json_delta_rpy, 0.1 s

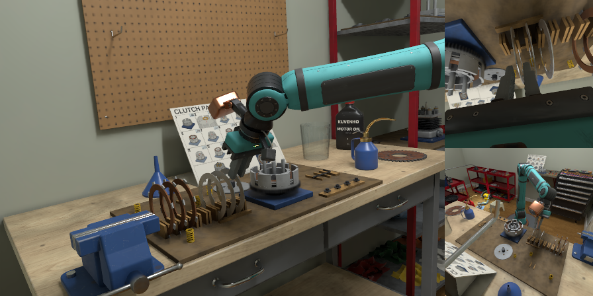R 661 366 127, 55 -5 -83, 9 100 0, 16. Camera 3 968 361, 75 -64 -19, -66 -75 -8

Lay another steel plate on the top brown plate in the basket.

{"arm": {"position": {"x": 0.5, "y": 0.0, "z": -0.8}}}
